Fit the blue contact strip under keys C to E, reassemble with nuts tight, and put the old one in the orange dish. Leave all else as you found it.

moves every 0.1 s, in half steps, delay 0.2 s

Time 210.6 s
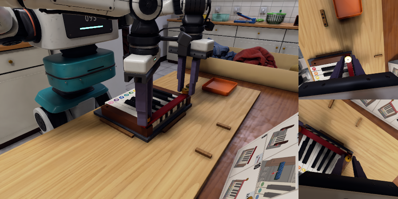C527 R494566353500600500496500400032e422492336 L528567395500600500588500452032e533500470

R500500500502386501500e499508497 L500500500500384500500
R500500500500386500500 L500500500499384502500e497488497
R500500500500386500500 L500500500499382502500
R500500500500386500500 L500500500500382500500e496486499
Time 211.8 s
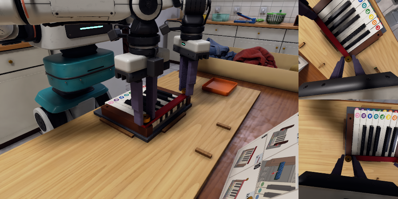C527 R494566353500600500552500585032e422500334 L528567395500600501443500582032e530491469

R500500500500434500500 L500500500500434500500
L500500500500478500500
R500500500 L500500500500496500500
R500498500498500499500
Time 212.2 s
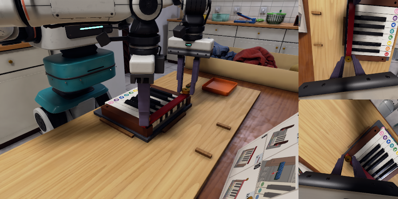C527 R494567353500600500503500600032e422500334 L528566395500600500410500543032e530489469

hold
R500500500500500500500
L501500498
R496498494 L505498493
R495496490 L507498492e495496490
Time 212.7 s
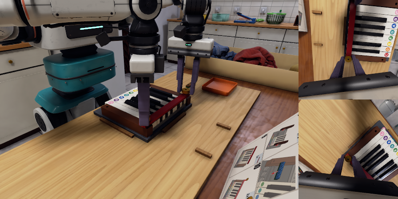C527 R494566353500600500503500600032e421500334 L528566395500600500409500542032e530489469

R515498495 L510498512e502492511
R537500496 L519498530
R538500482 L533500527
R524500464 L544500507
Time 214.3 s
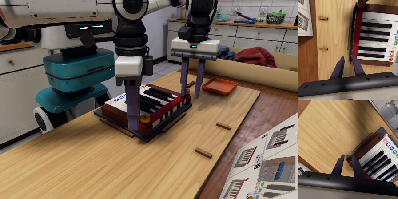C527 R488566349500600499503501600032e415501331 L529566387501600500409501542032e527490462

R546500495 L524500538
R544500496 L523500538
R532500482 L532500524
R519500464 L542500507
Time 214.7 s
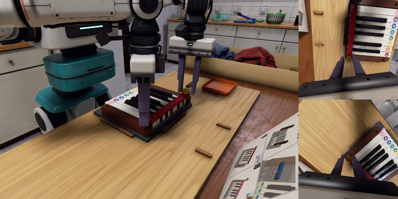C527 R497566352499600500502500600032e425501335 L530566396499600500409499542033e531489472

R502500454 L546500485
R484502456 L532500471
R469502478 L503500467e486500467
R458502500 L483498464
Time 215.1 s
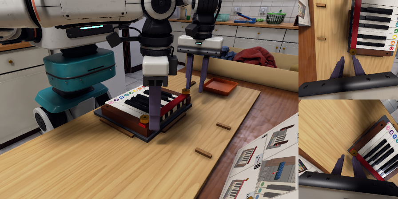C527 R500566345501600501503499600032e424502335 L538566396499600500409499542032e531491469

R453502507 L477500462
R455502507 L479500463
R465502520e476494491 L470498477
R478500537 L459498496
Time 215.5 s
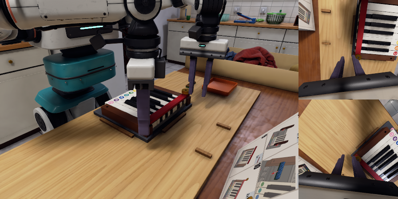C527 R492566343501600499503501600031e416502331 L536566389500600501409500542032e527492462

R496500547 L458498517
R514500545 L470498530
R529500525 L493500538
R538500505 L512500538
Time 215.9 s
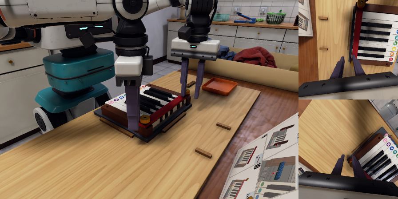C527 R488566349500600499503501600032e417500331 L528566388500600500409501542032e528490464

R527502501 L512502526
R511504506 L500504513e500492511
R500504506 L496504505
R499504504 L497504501
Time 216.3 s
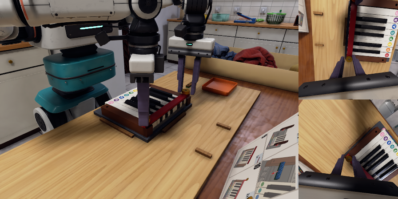C527 R494566352500600500503500600032e422501334 L529566394500600500409500542032e530489469

hold
hold
R500500500500500500485 L500500500500500500485
hold
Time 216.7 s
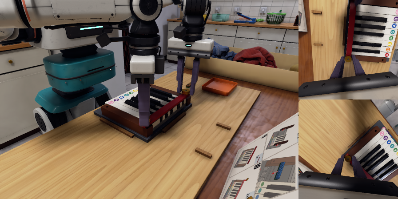C527 R494567353500600500503500600032e422501334 L528567395500600500409500542032e529489469

hold
hold
hold
L502500501500500500492
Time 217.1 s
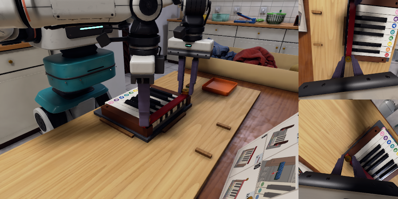C527 R494567353500600500503500600032e422501334 L528567395500600500409500542025e529489469

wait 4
R500500500500500500492
hold
hold
R500500500500550500500 L500500500500550500500
R500500500500600500500e499488502 L502500501500600500500
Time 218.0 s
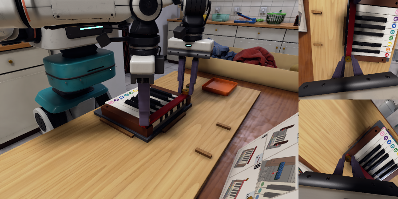C527 R494567353500600500503500600025e422501334 L528567395500600500409500542025e529489469

R500500500500616500500 L502500501500616500500
R500500500500616500500 L502500501500616500500e506514502
R500500500500616500500 L502500501500616500500
R500500500500618500500 L502500501500616500500
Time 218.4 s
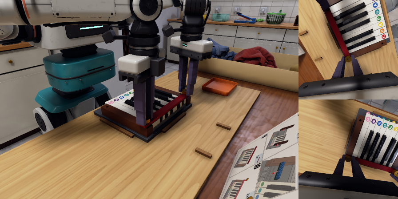C527 R494567353500600500567500574025e422499334 L528567395500600500459500591025e531492469

R500500500500618500500e499486504 L502500501500616500500e504510501
R500500500500616500500 L502500501500618500500
R498500499500616500500 L502500501500618500500
R498500499500618500500 L502500501500616500500e504512501
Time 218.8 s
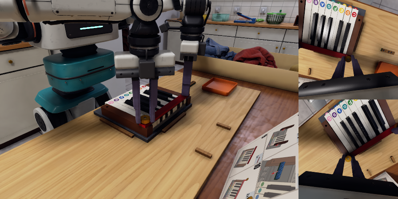C527 R494567353500600500600500494025e422496335 L528567395500600500545500589025e532496469

R498500499500618500500 L502500501500616500500
R498500499500618500500e499482504 L502500501500618500500e502508501
R499500502500618500500 L502500501500618500500
R499500502499618502500 L502500501500616500500
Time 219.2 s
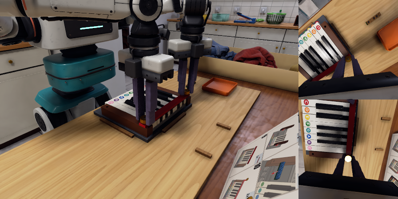C527 R494567353500600500558500418025e421494335 L528567395500600500598500520025e533498469

R499500502500618500500 L502500501500616500500e501506503
R499500502500620500500 L502500501500616500500
R500500500500618500500e502482507 L502500501500616500500
R502500501500620500500 L502500501500618500500
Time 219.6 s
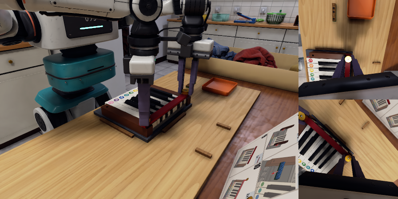C527 R494567353500600500483500401025e421491336 L528567395500600500583500445025e533500469

R500500500500618500500 L502500501500618500500e502508501
R500500500500618500500 L502500501500616500500
R501500498499620502500e504476512 L502500501500616500500e499504502
R499500497499612502500 L500500500500610500500
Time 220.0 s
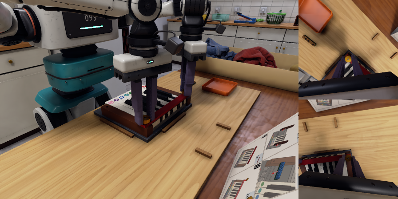C527 R494567353500600501408501461025e421487338 L528567395500600500498500400025e534503470

R498500499497570501500 L499498502500570500500
R497498501500524500500
hold
hold
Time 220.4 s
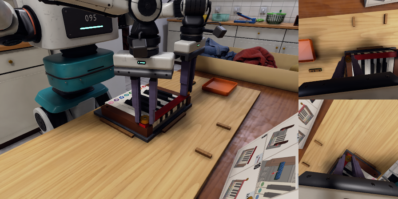C527 R494567353500600500403500523025e422484339 L528567394500600500441500420025e534503470

R497500501499550502500 L499500502500550500500
R497500501499590502500 L499500502500590500500e500500500
R498498499500566500500 L499500502500566500500
hold
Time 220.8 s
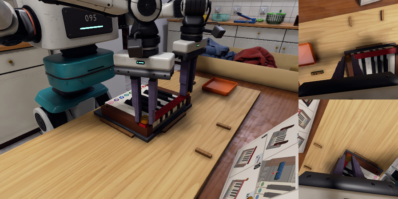C527 R495567353500600500408500538025e422483340 L528567394500600500428500430025e534504470

L501498503502506501500
hold
R499498502499500502500 L501498503501500498500
hold
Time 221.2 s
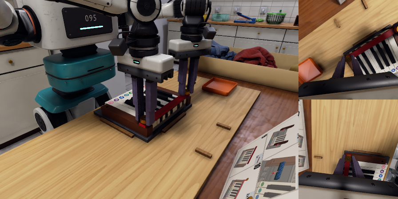C527 R494567352501600500423501563024e422482341 L528567394499600500411499454025e534504469

hold
R499500502500532500500 L501500503500532500500
R499500502500560500500 L501500503500560500500
R499500502502546501500 L501500503501544498500
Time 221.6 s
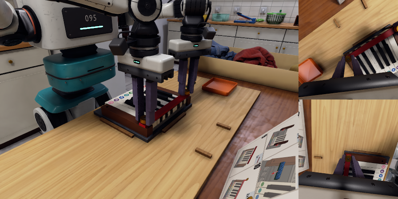C527 R494567352500600500423500563024e422482341 L528567394500600500411500455025e534504470

hold
R497500501500504500500
L502500501500502500500
hold
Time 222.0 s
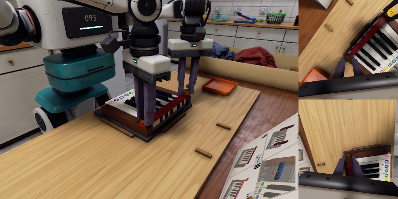C527 R495567353500600500444500583025e423480342 L528567395500600500402500481025e534505470

R500500500500500500500
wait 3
R500500500500500500510
R500500500500500500507
hold
hold
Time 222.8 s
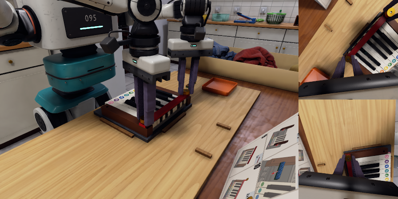C527 R495567353500600500444500583033e422481342 L528567395500600500402500482025e534505470

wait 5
R502500501
hold
hold
hold
R498500499499456502500
R498498499499412502500
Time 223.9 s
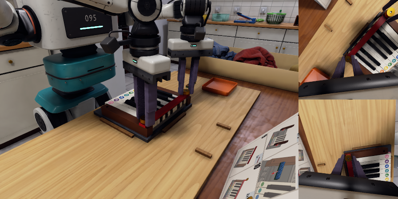C527 R495567353501600500444500583032e423481342 L528567395500600500402500482025e534505470

R498500499500398500500
R500500500500396500500
R502500501500396500500
R500500500500396500500
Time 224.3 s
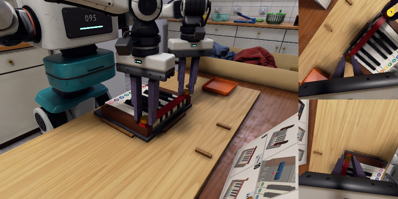C527 R494567353500600500410500544032e422484340 L528567395500600500402500482025e534505470

R500502500500394500500
R500500500500394500500e499510496
R500500500500396500500
R500500500500396500500
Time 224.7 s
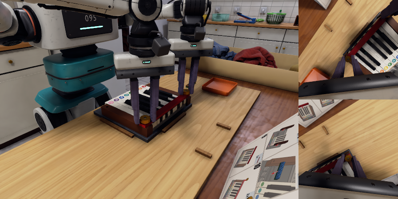C527 R494567353500600500410500456032e422488337 L528567395500600500402500482025e534505470

R500500500500396500500
R502500501500396500500
R500500500500396500500
R500500500502404501485
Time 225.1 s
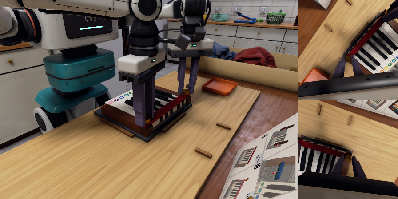C527 R494567353500600500460500408032e421491336 L528567395500600500402500482025e534505470

R500500500500440500500e502500501
R500502500500480500500
hold
R500500500500500500500
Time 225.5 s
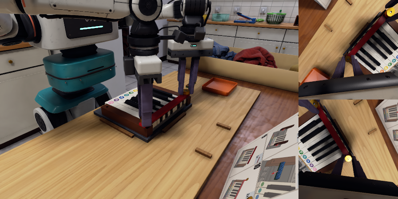C527 R494567352500600500524500403032e421493335 L528567395500600500402500482025e534505470

hold
hold
R502500501500500500492
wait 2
R500500500500550500500
R500500500500600500500
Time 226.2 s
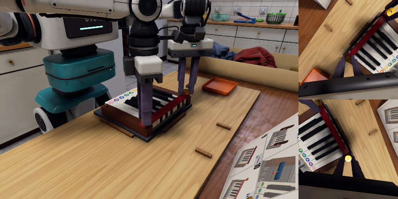C527 R494567353500600500525500403024e421493336 L528567395500600500402500482025e534505470

R500500500500618500500
R502500501500618500500
R500500500500620500500e502482507
R500500500500620500500
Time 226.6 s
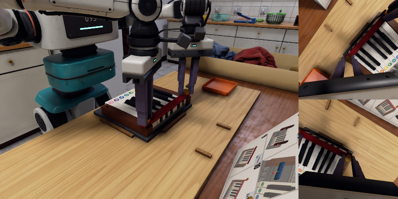C527 R494567353500600500457500410026e421491336 L528567395500600500402500482025e534505470

R500500500500618500500
R500500500499620502500e504478512
R500500500499618502500
R500498500500612500500
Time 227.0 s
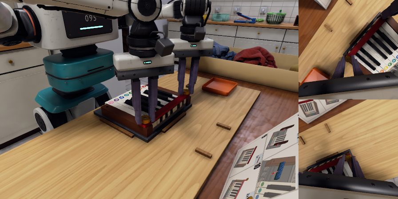C527 R494567353500600500401500488026e422486338 L528567395500600500402500482025e534505470

R500498500500570500500
hold
hold
hold
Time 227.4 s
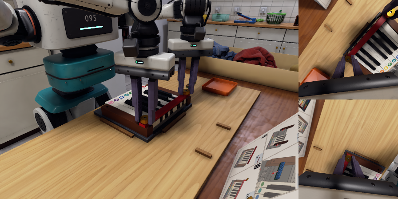C527 R495567353500600500408500539025e422484339 L528567395500600500402500482025e534505470

hold
hold
R498498499
R498498499500502500500
hold
hold
R498498499500502500510 L502500501500500500510
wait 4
